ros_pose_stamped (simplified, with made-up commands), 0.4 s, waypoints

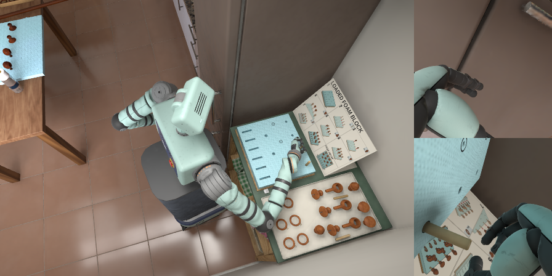R 575 -189 946, 87 -11 -47, 17 98 8, 10, tips 15 24 91, 14 55 91, 5 37 62. L 83 384 692, 17 29 -94, -98 8 -16, 81, tips 13 10 103, 18 -89 104, 3 -90 105. Base. Camera -73 -481 2216, 15 39 -91, 90 -43 -3
right_pose: {position: {x: 0.5751, y: -0.1893, z: 0.9456}, orientation: {x: 0.093, y: 0.853, z: -0.008, w: 0.513}}
right_gripper: {position: 0.0096}
right_thumb: {thumb_x: 0.0146, thumb_y: 0.0237, thumb_z: 0.0906}
right_index: {index_x: 0.0145, index_y: 0.0553, index_z: 0.0913}
right_middle: {middle_x: 0.0048, middle_y: 0.0365, middle_z: 0.0621}
left_pose: {position: {x: 0.0828, y: 0.3840, z: 0.6924}, orientation: {x: -0.678, y: 0.715, z: 0.046, w: 0.164}}
left_gripper: {position: 0.0806}
left_thumb: {thumb_x: 0.0128, thumb_y: 0.0103, thumb_z: 0.1033}
left_index: {index_x: 0.0178, index_y: -0.0890, index_z: 0.1043}
left_middle: {middle_x: 0.0034, middle_y: -0.0895, middle_z: 0.1052}
base: {forward: 0.0000, left: 0.0000, turn_left: 0.000}

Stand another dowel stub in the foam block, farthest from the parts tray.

right_pose: {position: {x: 0.5750, y: -0.1892, z: 0.9565}, orientation: {x: 0.093, y: 0.853, z: -0.008, w: 0.513}}
right_gripper: {position: 0.0086}
right_thumb: {thumb_x: 0.0146, thumb_y: 0.0235, thumb_z: 0.0914}
right_index: {index_x: 0.0141, index_y: 0.0546, index_z: 0.0917}
right_middle: {middle_x: 0.0047, middle_y: 0.0367, middle_z: 0.0624}
left_pose: {position: {x: 0.0831, y: 0.3839, z: 0.6922}, orientation: {x: -0.678, y: 0.715, z: 0.046, w: 0.164}}
base: {forward: 0.0009, left: 0.0000, turn_left: 0.000}
